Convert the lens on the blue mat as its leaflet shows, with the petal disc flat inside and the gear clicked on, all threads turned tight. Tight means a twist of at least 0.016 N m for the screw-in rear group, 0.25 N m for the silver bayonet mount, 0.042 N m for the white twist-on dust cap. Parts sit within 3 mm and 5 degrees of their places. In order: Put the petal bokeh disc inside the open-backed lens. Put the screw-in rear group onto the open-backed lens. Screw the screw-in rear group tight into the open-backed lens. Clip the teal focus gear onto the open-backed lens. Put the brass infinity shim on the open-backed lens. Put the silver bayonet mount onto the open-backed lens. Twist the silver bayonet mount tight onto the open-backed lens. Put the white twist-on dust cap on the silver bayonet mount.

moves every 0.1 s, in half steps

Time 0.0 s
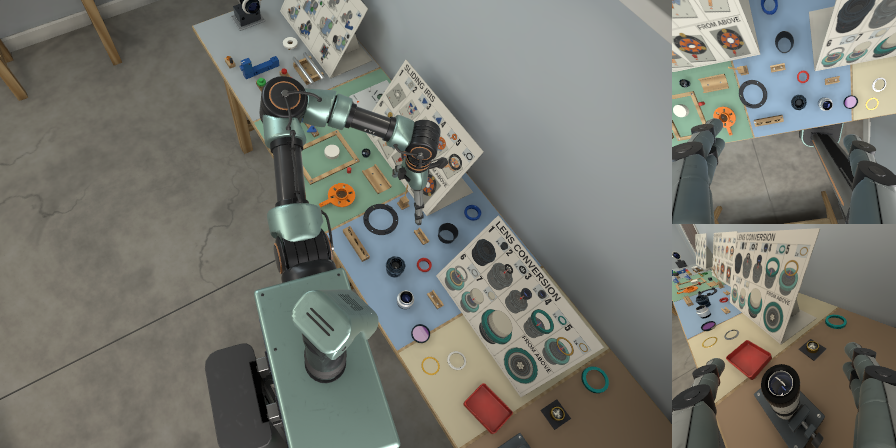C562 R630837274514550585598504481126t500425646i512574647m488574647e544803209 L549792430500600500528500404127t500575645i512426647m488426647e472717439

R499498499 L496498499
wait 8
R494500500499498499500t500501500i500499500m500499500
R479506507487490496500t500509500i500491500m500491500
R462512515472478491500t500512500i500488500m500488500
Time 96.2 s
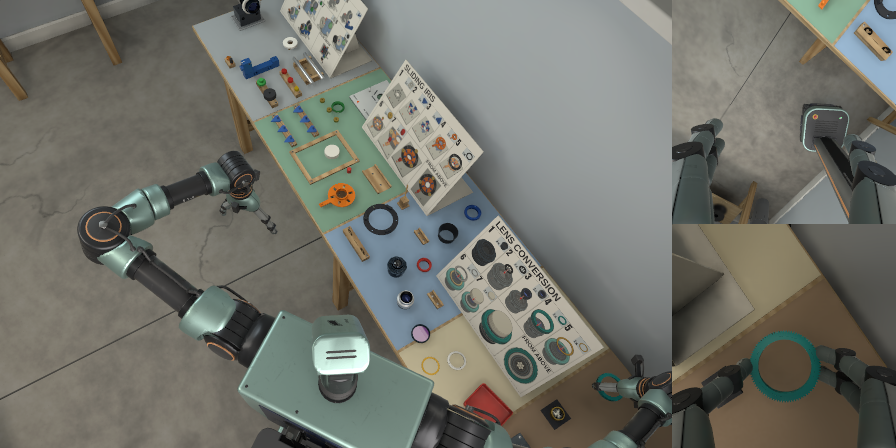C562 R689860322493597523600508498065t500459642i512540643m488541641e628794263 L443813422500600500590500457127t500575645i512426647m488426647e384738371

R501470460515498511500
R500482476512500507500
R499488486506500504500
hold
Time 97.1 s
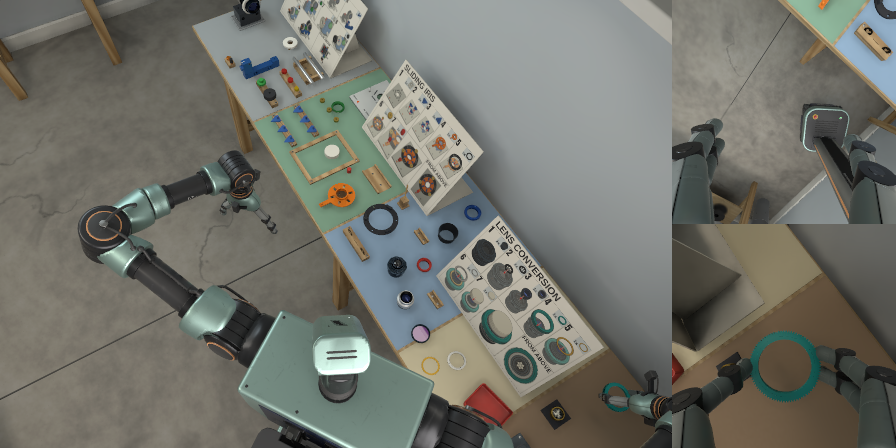C562 R688855314485593533599516500065t500459642i512540643m488541641e628788257 L443812423500600500590500457127t500575645i512426647m488426647e384737371

B498525491
B497534487
B496542484
B495550481
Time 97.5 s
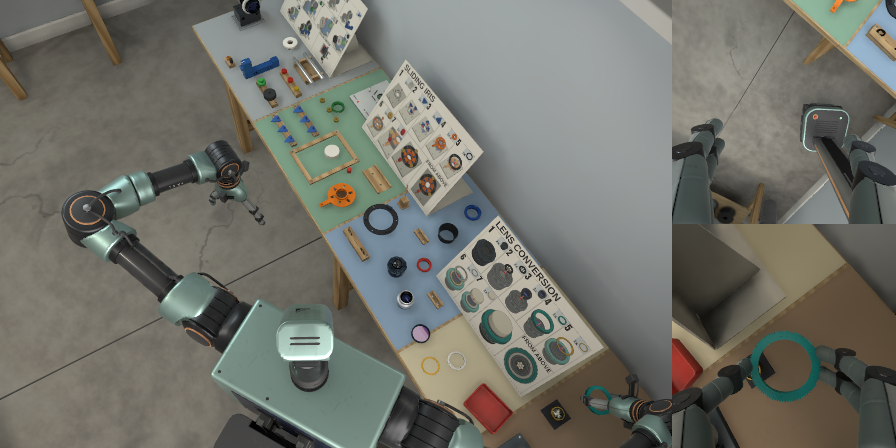C562 R673855312486593534599516496065t500459642i512540643m488541641e614788257 L433813431500600500588500453127t500575645i512426647m488426647e374738380

B494556479
B494561477
B495565475
B495566474
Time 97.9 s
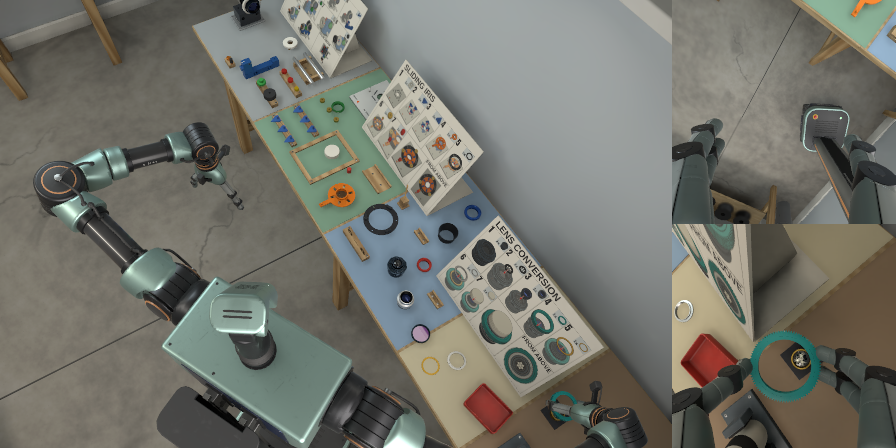C562 R649855309489593535598516489065t500459642i512540643m488541641e587788258 L418812444500600500585500447127t500575645i512426647m488426647e356737398

B494567474
B494566475
B495563476
B495559477
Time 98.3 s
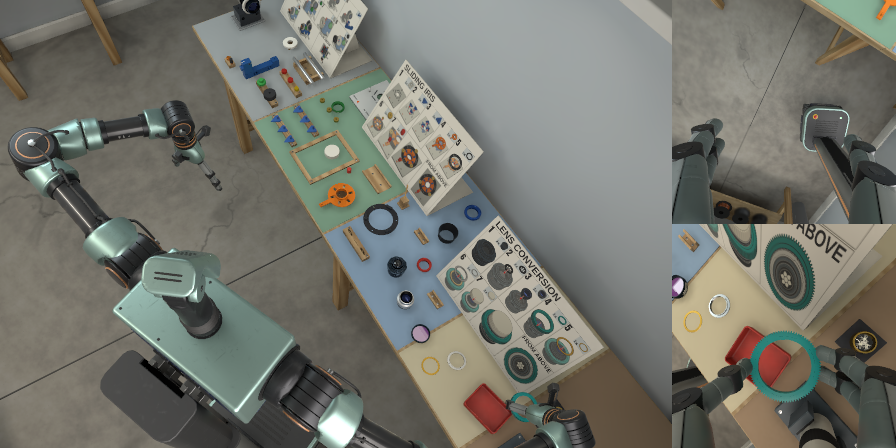C562 R623854308492593535597516481065t500459642i512540643m488541641e557788262 L403813461500600500580500441127t500575645i512426647m488426647e338737419

B495554478
B496547482
B497539485
B497531488
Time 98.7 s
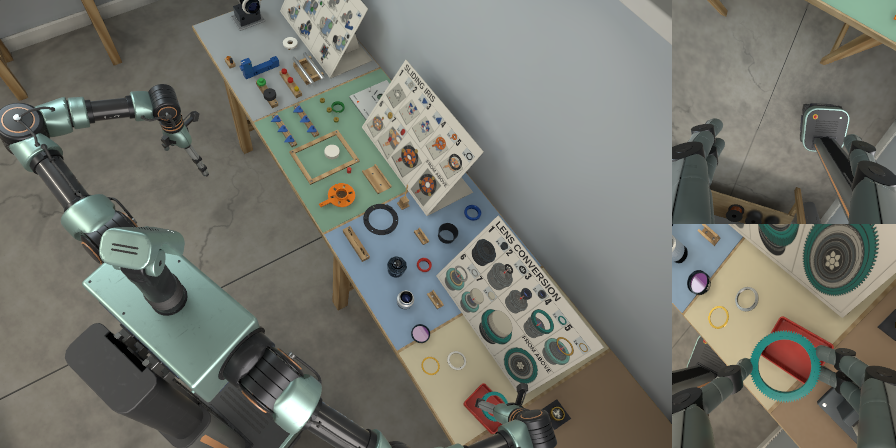C562 R605854308494593535596516476065t500459642i512540643m488541641e536788266 L394813473500600500577500436127t500575645i512426647m488426647e326737436

B497521492
B499511496
hold
hold
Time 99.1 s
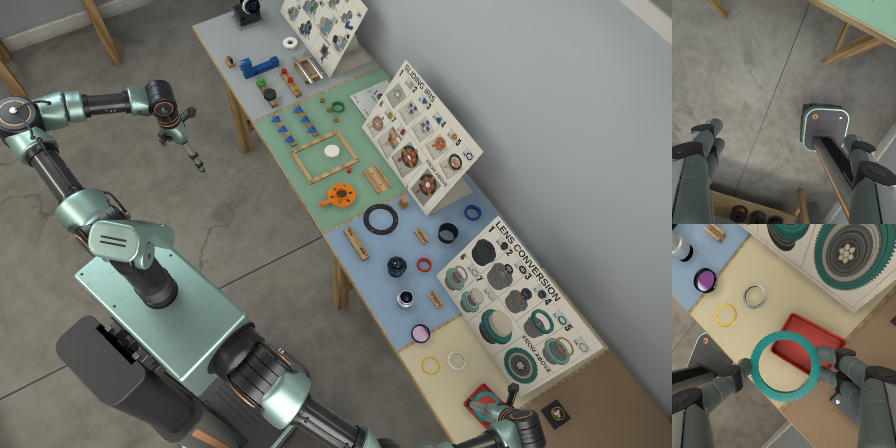C562 R602854308494593536596516475065t500459642i512540643m488541641e529788268 L392813475500600500576500436127t500575645i512426647m488426647e322737441

Rt500527492m500479496
hold
hold
hold
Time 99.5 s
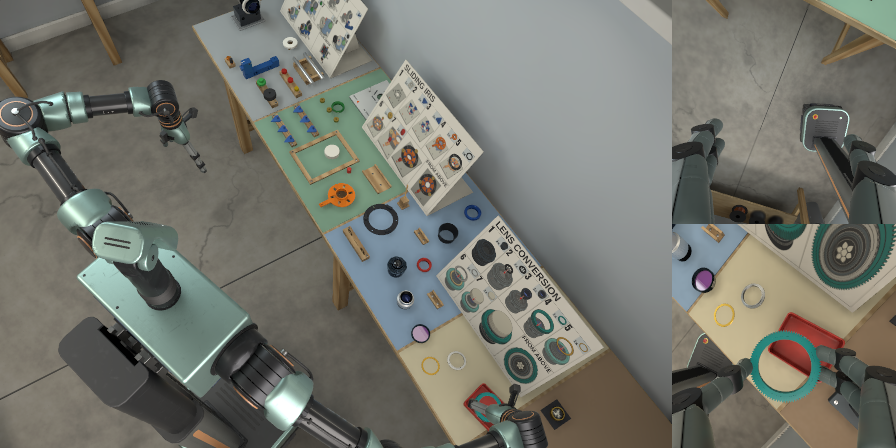C562 R602855308494593536595516475065t500459642i512540643m488541641e530788267 L393813475500600500576500436127t500575645i512426647m488426647e323737440

hold
hold
hold
R488498521500498498500
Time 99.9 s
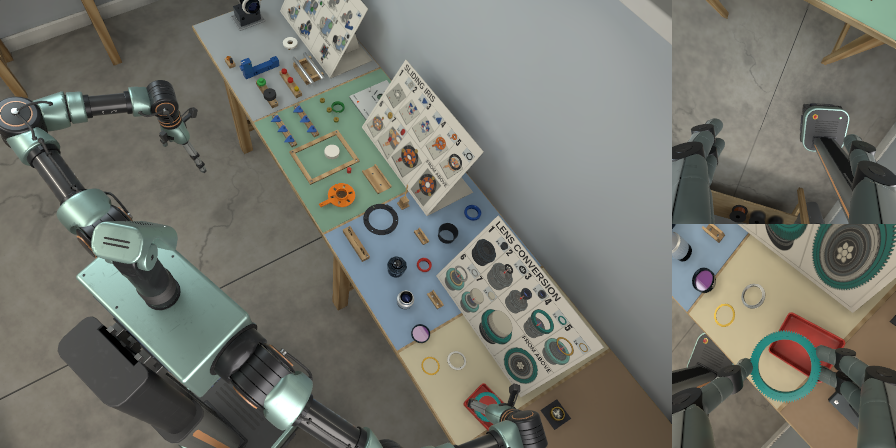C562 R602855309494593536596516475065t500459642i512540643m488541641e530788267 L393813475500600500576500436127t500575645i512426647m488426647e323737440

R473496548498494498500
R460496575495490497500
R451496595495488495500
R447498606495488495500
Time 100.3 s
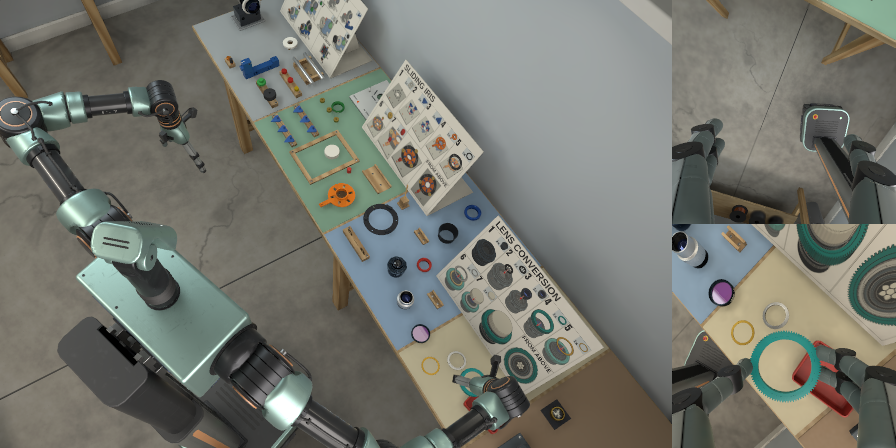C562 R593855326494595532598512482065t500459642i512540643m488541641e528791268 L392813475500600500576500436127t500575645i512426647m488426647e323737440

R447496606495488497500
R446496608495486497500
R446496608495486497500
R446498608495486497500
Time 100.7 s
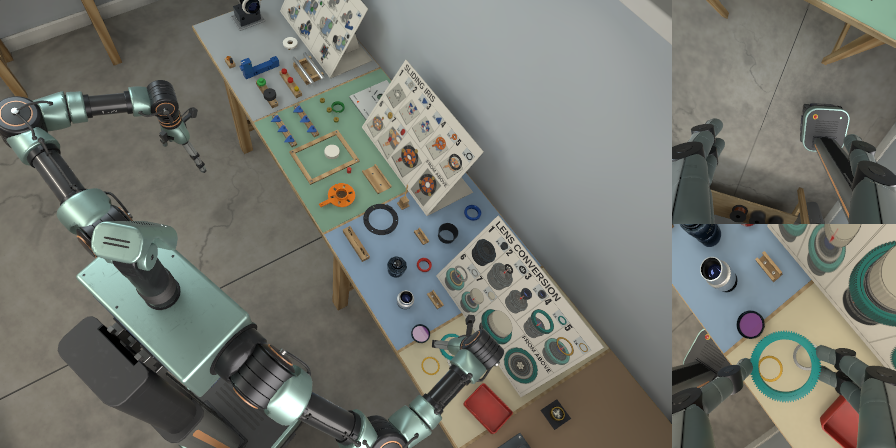C562 R582855351493596527599509492065t500459642i512540643m488541641e526805280 L393813475500600500576500436127t500575645i512426647m488426647e323737440

R444498611495486495500
R447496606495488495500
R444496611495486497500
R446498608493486497500
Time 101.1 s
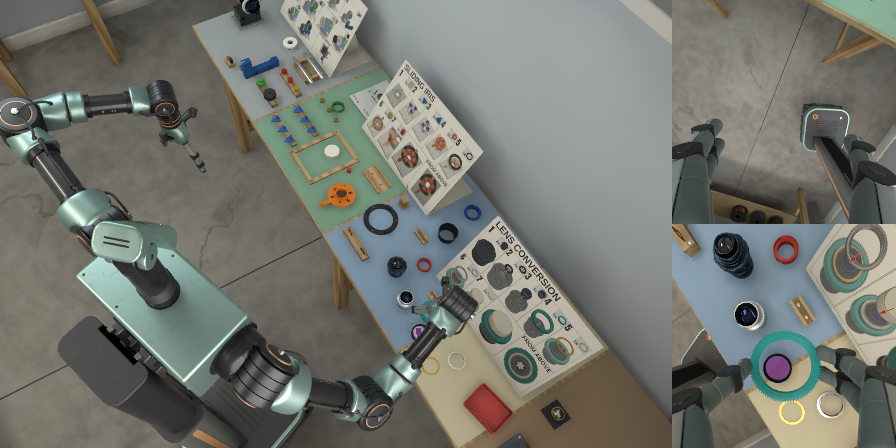C562 R572854372494597524600506500065t500459642i512540643m488541641e520817304 L392813475500600500576500436127t500575645i512426647m488426647e322737440

R445498606493486497500
R445500606493486497500
R446506608493486495500
R448514602493486493500
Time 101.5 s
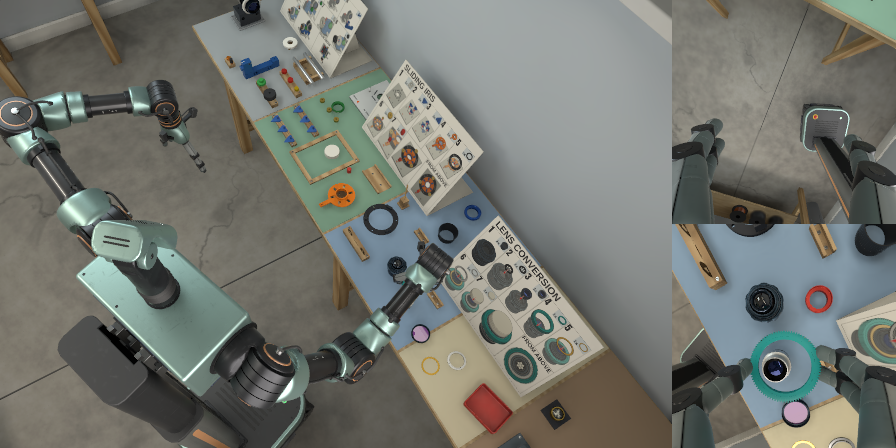C562 R558856399494598517599504512065t500459642i512540643m488541641e511820330 L392813475500600500576500436127t500575645i512426647m488426647e322738440

R451518593493486493500
R462518575495490493500
R472516554497492494500
R485516529
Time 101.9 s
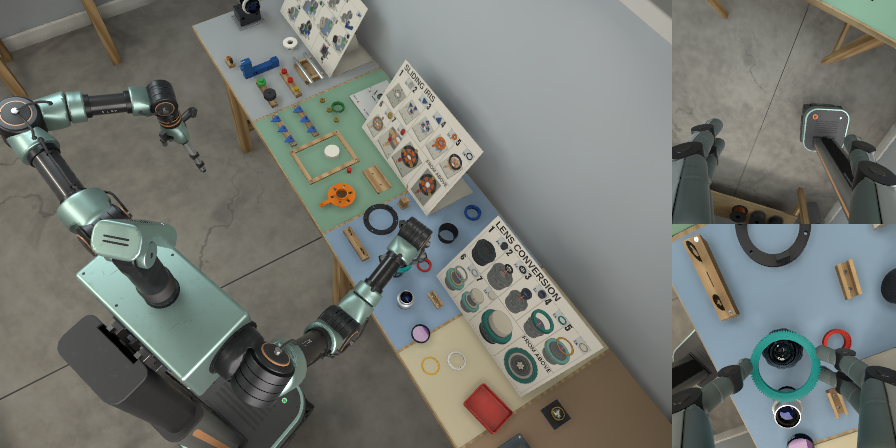C562 R551860414497599512598501519065t500459642i512540643m488541641e502817347 L392813475500600500576500436127t500575645i512426647m488426647e322738440

R496514509500498498500
R500508498
hold
hold
hold
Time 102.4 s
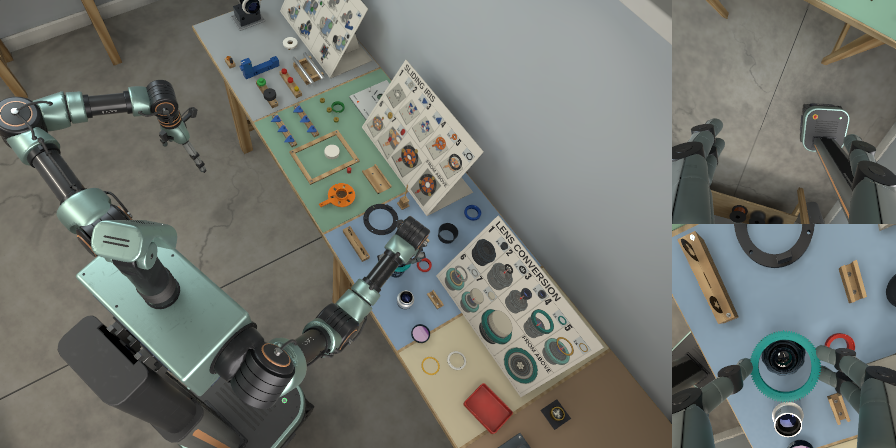C562 R550862415498599512598500520065t500459642i512540643m488541641e501817348 L392813475500600500576500436127t500575645i512426647m488426647e322738440

hold
hold
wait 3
R503498495
hold
